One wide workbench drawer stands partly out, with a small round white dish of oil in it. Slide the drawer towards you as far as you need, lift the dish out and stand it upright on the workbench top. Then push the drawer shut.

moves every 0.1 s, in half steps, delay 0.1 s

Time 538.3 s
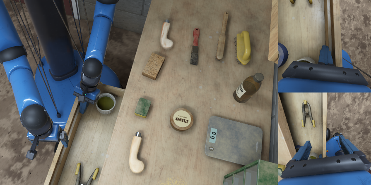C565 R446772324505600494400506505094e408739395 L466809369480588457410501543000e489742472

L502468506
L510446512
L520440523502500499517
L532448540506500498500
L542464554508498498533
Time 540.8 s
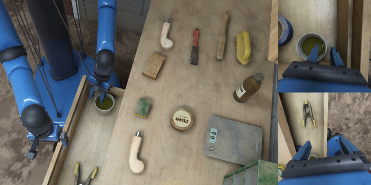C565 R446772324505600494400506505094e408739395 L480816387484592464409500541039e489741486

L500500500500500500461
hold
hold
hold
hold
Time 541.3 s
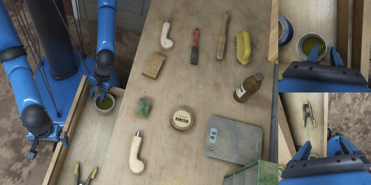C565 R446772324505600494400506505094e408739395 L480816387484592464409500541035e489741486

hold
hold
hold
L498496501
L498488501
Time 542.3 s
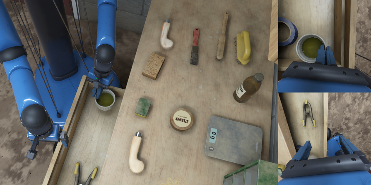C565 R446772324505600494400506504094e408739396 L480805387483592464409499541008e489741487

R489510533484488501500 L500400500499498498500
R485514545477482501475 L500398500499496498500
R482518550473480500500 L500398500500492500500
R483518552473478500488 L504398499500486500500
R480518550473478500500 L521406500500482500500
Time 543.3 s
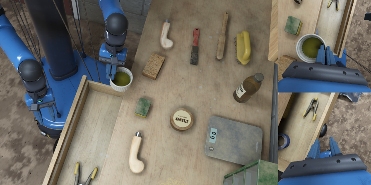C565 R437781349514587452406497466034e382738438 L499762388494592461401499514008e488742482

R480518550471478501500 L606500504499474498500
R480518550473478500489 L604502504499474498500
R482520550473478500500 L606502502501474497500
R484524547471478501490 L606500504501474497500
R488536542471478501500 L606500504499474498500
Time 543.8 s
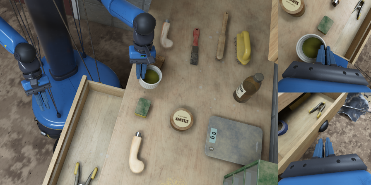C565 R432787363526571435415484450004e359727451 L528763390503592461401499490008e488742476

R492550534473478502500 L606500504499476498500
R501568523473480502500 L606500504501476497500
R510584512473480500500 L604502503501474497500
R515588501477482499500 L591510502499478498500
R514582498481484500500 L575518503499482498500
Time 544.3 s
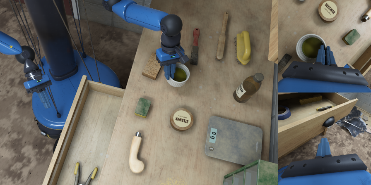C565 R432805370540553425427468439000e346725434 L556763391512592463406499467008e497742466

R510562499485488500500 L545524504501488497500
R506540500492492501500 L518522503
R503518501496496499500 L503512501
R498506501
L499500498
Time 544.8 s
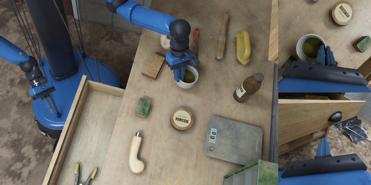C565 R434818370546545424432462437000e356731430 L564769392515592464408500461008e500741464

hold
L501500502
L501510502
L500522500
L500526500
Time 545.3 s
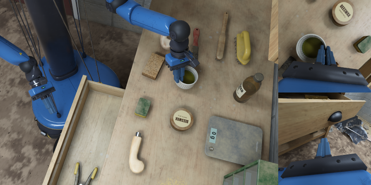C565 R434818370546545424432463437000e356731430 L564771391515592464408500461008e499741464

L498524501
L498518501
L500514500500500500523
hold
L499504503
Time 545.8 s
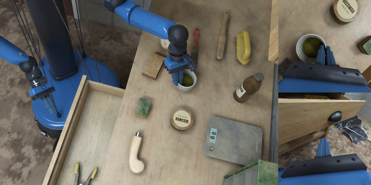C565 R434818370546545424432463437000e356731430 L564776391516592464408500461008e498741465

hold
hold
hold
hold
hold
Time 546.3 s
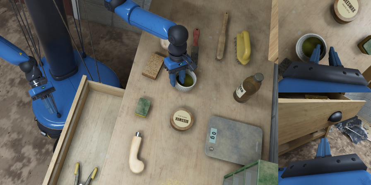C565 R434818370546545424432463437000e356731430 L564777391515592464408500461031e498741465

L500500500
L500498500
R498500494500504500500 L500486500
R500500487502508499500 L497470503500500500507
R509502476505512496500 L489452512497500499500
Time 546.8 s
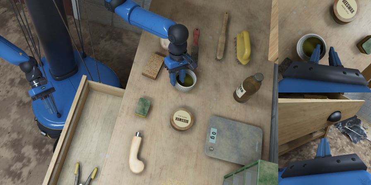C565 R434818369545546423431463438000e357732431 L564774392515592464408500461031e498741465

R521504466506514494500 L481438521496500499532
R533504466508508493500 L468438538493500498500
R541502470506502494500 L457442549491500497534
R539500479504498494500 L452448553491500497500
R534500487505496496500 L454454548491500497517
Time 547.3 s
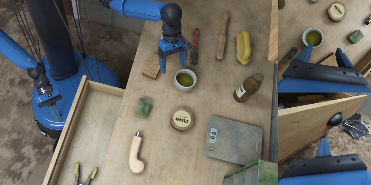C565 R442819361542548423425470441000e366735435 L556758401518589458408500461084e493742471

R532502488505496496500 L467466536492500496500
R536500487503496497500 L480478523
R550500484504492494500 L491490511
R564500484506488494500 L499498503500500500500
R583500478506486494500
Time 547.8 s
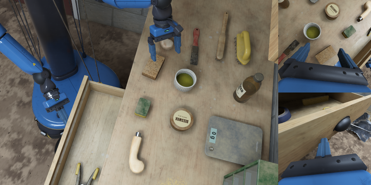C565 R452819357548549427427476436000e373737433 L549751408520587454408500461094e484742478

R592498479506482492500 L503502497
R594496480506480492500
R594496485506480492500
R595494489506478492500 L501500502
R596492490506476494500
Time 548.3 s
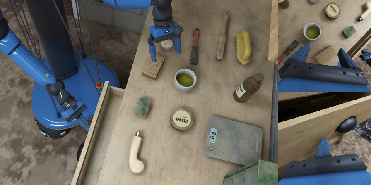C565 R477819352562549439437485424000e387741425 L549752408520587454408500461094e484742478

R596490492506474494500
R595490495506474494500
R592490498506476494500
R586492500506476494500
R570494503507478496500
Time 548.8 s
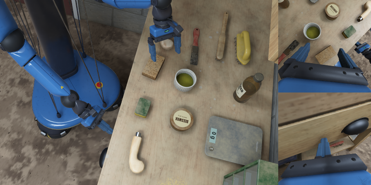C565 R501818350576550458455493411000e403742414 L549751408520587454408500461094e484742478

R554496504508484498500
R540498502506488498500
R532498502504488499500
R524500503504492499500
R515502501502496499500
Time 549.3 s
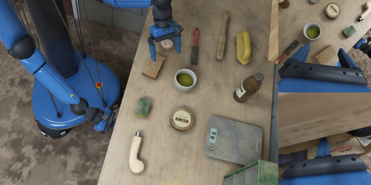C565 R514817350582550472468499405000e414740405 L549751408520587454408500461094e484742478

R508500499 L500500500
R504500501500498500500
hold
hold
hold
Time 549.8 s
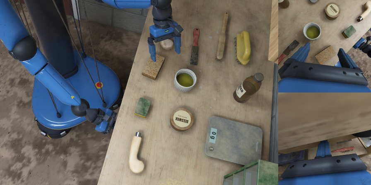C565 R515818350583550473469500405000e416739403 L549752408520587454408500461094e484742478

R504500499
L503500501
hold
hold
R489500499498506501500 L502500499
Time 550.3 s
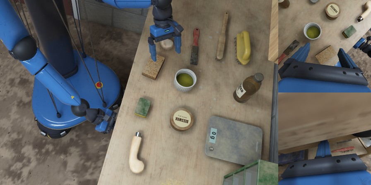C565 R515818350583550473469500405000e416739403 L549752408520587454408500461094e484742478

R472500498494512502518
R442502502491520505500
R417500503489528506540
R402500508487530504540
R402498510487530506540
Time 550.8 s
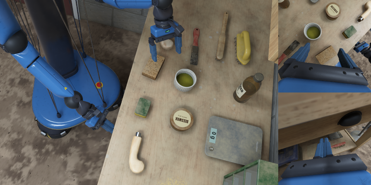C565 R500818350575550456453492412011e406742412 L549752408520587454408500461094e484742478

R425498509491524505540
R454498506494514502540
R478498503496506501540
R494498502498502501533
hold
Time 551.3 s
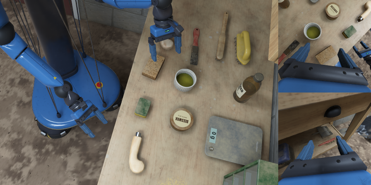C565 R485818352565548442441485421083e393742420 L549752408520587454408500461094e484742478

hold
hold
R500500500
hold
hold
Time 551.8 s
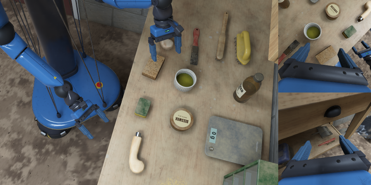C565 R485818352565548442441485421094e393742420 L549752408520587454408500461094e484742478

hold
hold
hold
hold
hold
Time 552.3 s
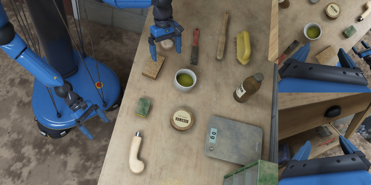C565 R485818352565548442441485421094e393742420 L549752408520587454408500461094e484742478

hold
hold
hold
hold
hold
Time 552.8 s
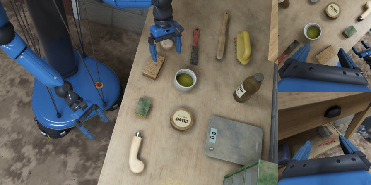C565 R485818352565548442441485421094e393742420 L549752408520587454408500461094e484742478

done
